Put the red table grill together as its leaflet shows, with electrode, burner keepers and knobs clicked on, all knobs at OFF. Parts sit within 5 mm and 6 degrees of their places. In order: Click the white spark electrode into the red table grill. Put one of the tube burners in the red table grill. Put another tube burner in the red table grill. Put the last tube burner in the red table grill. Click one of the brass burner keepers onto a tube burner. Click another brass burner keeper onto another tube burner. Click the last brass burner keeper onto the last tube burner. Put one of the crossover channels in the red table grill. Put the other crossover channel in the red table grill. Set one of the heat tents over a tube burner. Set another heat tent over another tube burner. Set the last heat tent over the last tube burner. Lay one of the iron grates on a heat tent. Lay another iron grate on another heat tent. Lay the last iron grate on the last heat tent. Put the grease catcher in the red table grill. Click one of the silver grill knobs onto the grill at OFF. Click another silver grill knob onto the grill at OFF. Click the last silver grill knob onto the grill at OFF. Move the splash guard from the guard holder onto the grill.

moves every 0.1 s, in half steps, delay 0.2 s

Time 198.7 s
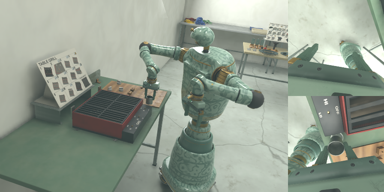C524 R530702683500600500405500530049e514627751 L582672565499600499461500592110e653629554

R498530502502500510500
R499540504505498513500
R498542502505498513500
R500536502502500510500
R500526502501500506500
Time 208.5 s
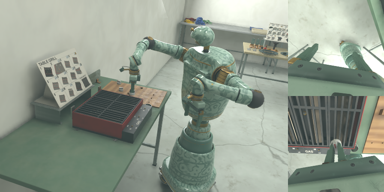C524 R500682655500600500508500600011e519611720 L582673565499600499461500592110e653628554

R544540411498522500500
R537556425498520500500
R529572443498514500500
R519570463498508500500
R508554482
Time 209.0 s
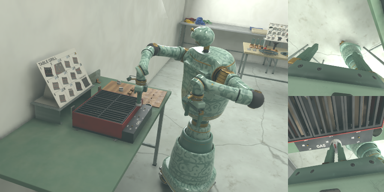C524 R511692633501600500527500596011e527621699 L582672565499600499461500592110e653628554

R501534496
hold
hold
hold
R500500502500502500500
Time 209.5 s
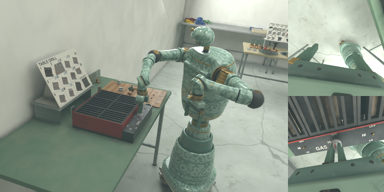C524 R512703629500600500529500596011e529626696 L581672565499600499461500592110e653628554

hold
R500498500500500500500
R500498500
hold
R500504502
R497512503502500498500
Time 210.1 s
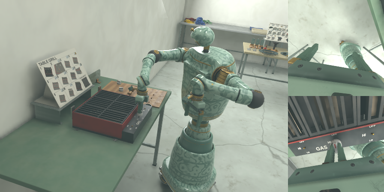C524 R512703629500600500530500595011e529626696 L582672565499600499461500592110e653628554

R494520501
R498526498
R500526500
R500524502
R500520502498500500500e495522503
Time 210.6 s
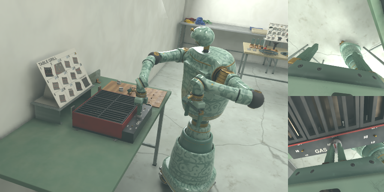C524 R512707629502600501530499595011e530631695 L581672565499600499461500592110e653628554

R500520500
R500516500
R500508500
R500500500
R500494500
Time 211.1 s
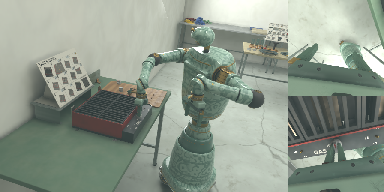C524 R512708629501600500530500595011e529632696 L582672565499600499461500592110e653628554

R500492500
R500490500
hold
hold
R500490500500500498517
hold
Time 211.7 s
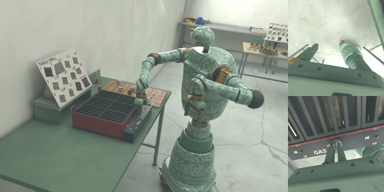C524 R512708629501600500530499595011e529632696 L581672565499600499461500592110e653628554

hold
R502500502500500500500
R500492502
R500474502
R499456515
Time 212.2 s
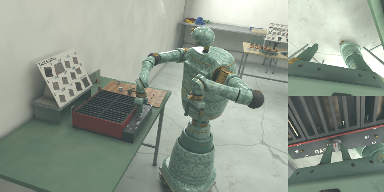C524 R511705629501600500530499595028e529631696 L581672565499600499461500592110e653628554

R491444537
R481446565
R474458589500502500500
R471470604e462456598
R469480613502504500500
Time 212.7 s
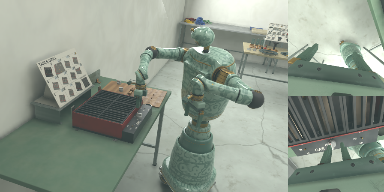C524 R508694641501600499530500595028e522620710 L581672565499600499461500592110e653628554

R469486613502504498506
R469490615
R469494615502502500500
R469498615
R469500613502502500500
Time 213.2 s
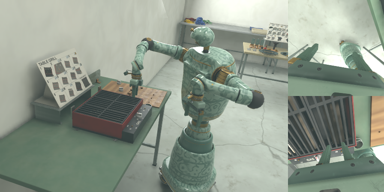C524 R501690670501600499533500595034e516614738 L581672565499600499461500592110e653629554

R469502615502504500500
R469502615
R469504615502502500500
R469506613502502500500
R469508613502504500500
